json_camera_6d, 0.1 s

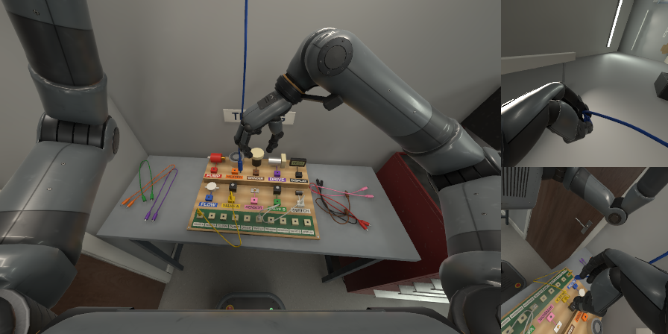R 22 -44 418, 0 66 75, -98 14 -13, 36, tips 16 21 123, 26 73 124, 6 73 124, -13 41 66. L 14 -382 166, 63 -20 75, -62 46 64, 2, tips 17 -35 123, 24 -57 125, 6 -49 122, -14 -43 56. Base. Head 0 49. Camera 643, 0 -66 -75
{"right": {"position": [0.022, -0.044, 0.418], "rotation": [0.187, 0.735, -0.652, -0.982, 0.138, -0.126], "gripper": 0.036, "thumb": [0.016, 0.021, 0.123], "index": [0.026, 0.073, 0.124], "middle": [0.006, 0.073, 0.124], "ring": [-0.013, 0.041, 0.066]}, "left": {"position": [0.014, -0.382, 0.166], "rotation": [0.475, 0.865, -0.162, -0.616, 0.458, 0.641], "gripper": 0.002, "thumb": [0.017, -0.035, 0.123], "index": [0.024, -0.057, 0.125], "middle": [0.006, -0.049, 0.122], "ring": [-0.014, -0.043, 0.056]}, "base": [0.000, 0.000, 0.000], "head": [0.000, 0.849]}

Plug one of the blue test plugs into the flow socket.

{"right": {"position": [0.022, -0.044, 0.418], "rotation": [0.187, 0.735, -0.652, -0.982, 0.138, -0.126], "gripper": 0.036, "thumb": [0.017, 0.020, 0.123], "index": [0.026, 0.073, 0.124], "middle": [0.006, 0.073, 0.124], "ring": [-0.013, 0.041, 0.066]}, "left": {"position": [0.014, -0.382, 0.166], "rotation": [0.475, 0.865, -0.162, -0.616, 0.458, 0.640], "gripper": 0.000, "thumb": [0.020, -0.048, 0.118], "index": [0.023, -0.044, 0.120], "middle": [0.006, -0.050, 0.122], "ring": [-0.013, -0.043, 0.056]}, "base": [0.000, 0.000, 0.000], "head": [0.000, 0.848]}
